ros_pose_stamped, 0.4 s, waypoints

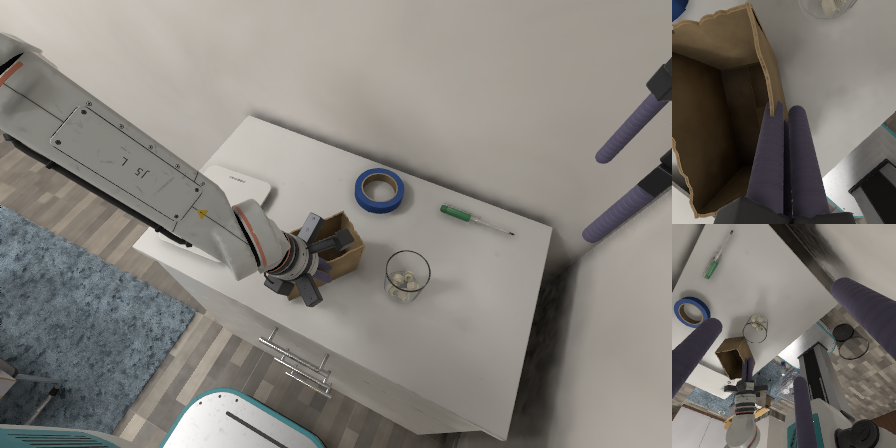R 597 -387 370, 0 0 -100, 0 -100 0, 116. L 494 -63 67, 35 -25 -90, -60 -80 -2, 9. Camera 267 -204 682, 46 23 -86, 45 -89 0
right_pose: {position: {x: 0.5970, y: -0.3870, z: 0.3700}, orientation: {x: -1.000, y: 0.000, z: 0.000, w: 0.001}}
right_gripper: {position: 0.1160}
left_pose: {position: {x: 0.4941, y: -0.0629, z: 0.0667}, orientation: {x: 0.925, y: -0.311, z: 0.212, w: 0.063}}
left_gripper: {position: 0.0086}

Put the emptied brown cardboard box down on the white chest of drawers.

right_pose: {position: {x: 0.5974, y: -0.3870, z: 0.3697}, orientation: {x: -1.000, y: 0.000, z: 0.000, w: 0.001}}
left_pose: {position: {x: 0.4947, y: -0.0629, z: 0.0658}, orientation: {x: 0.925, y: -0.310, z: 0.211, w: 0.063}}
left_gripper: {position: 0.0458}
